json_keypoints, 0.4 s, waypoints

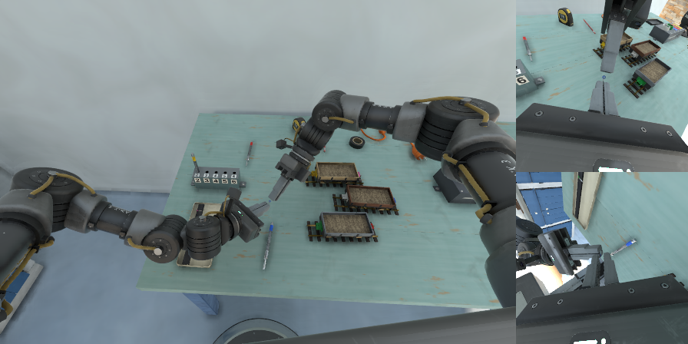R 478 -95 953, -46 58 -67, 41 -53 -74, 9. L 455 -62 934, 55 -71 -44, -79 -61 -1, 1. Base. Head -6 50. Camera 127 -8 1484, 64 -7 -76, -11 -99 0
{"right": {"points": [533.5, -164.8, 1032.9, 472.1, -87.3, 963.4, 483.9, -102.4, 942.0]}, "left": {"points": [389.2, 23.1, 987.3, 447.0, -68.3, 934.1, 463.3, -55.6, 934.3]}, "base": [0.0, 0.0, 0.000], "head": [-0.109, 0.870]}

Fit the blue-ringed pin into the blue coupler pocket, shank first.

{"right": {"points": [527.3, -160.0, 1026.5, 465.7, -82.3, 957.3, 477.8, -97.8, 935.5]}, "left": {"points": [389.2, 22.8, 987.2, 447.3, -68.3, 934.0, 463.1, -56.1, 934.1]}}
